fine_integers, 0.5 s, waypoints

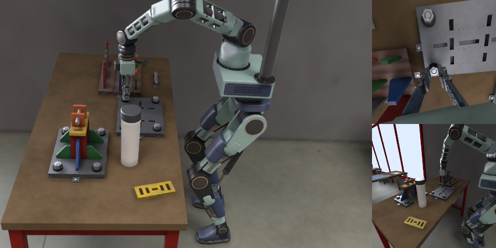R 496 -4 802, 0 0 -100, -17 99 0, 22. Base. Camera 456 1716 1839, -12 -82 -56, -99 8 10
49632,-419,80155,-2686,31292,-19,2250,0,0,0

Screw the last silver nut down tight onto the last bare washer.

49535,-38,80159,-2827,31277,-19,4371,12,16,0
